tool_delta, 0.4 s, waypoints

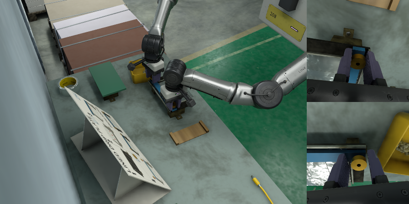R -14 860 973, 0 100 0, -59 0 81, 36. L 68 862 805, 0 100 1, -90 0 -43, 24. Base. Camera 1806, -1 72 69, 100 1 0

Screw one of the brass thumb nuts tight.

R500500500500500500464 L501500501500500500476 B500500500
